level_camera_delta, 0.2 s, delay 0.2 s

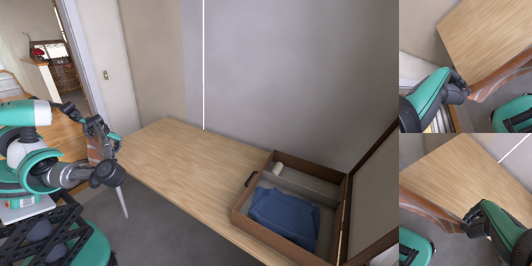R -513 632 900, -20 96 -18, 57 26 78, 0, tips 17 43 123, 17 60 126, 3 55 125, -13 50 122, -27 52 109. L -717 633 1048, -12 96 -24, -59 -27 -76, 0, tips 20 -47 122, 16 -61 126, 4 -53 124, -12 -51 122, -28 -53 110. Base. Camera 785, -1 50 86, 100 1 0

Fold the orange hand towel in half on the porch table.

R500500499500500500499t503530484i504476490m502491495r500500500l500500500 L500499500500500500500t499476486i504524491m500507496r500500500l500500500 B500500500
